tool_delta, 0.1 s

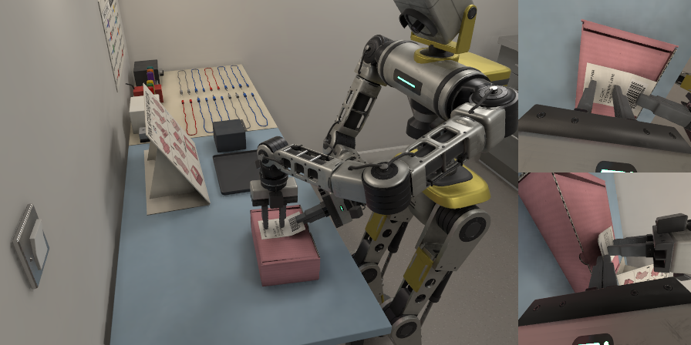R 86 700 898, -91 39 -12, -39 -92 -5, 0. L 16 701 889, -1 100 0, 99 1 13, 30. Base. Camera 789, -2 52 85, 100 3 0

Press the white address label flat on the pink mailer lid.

R500500500500500500500 L500500511 B500500500
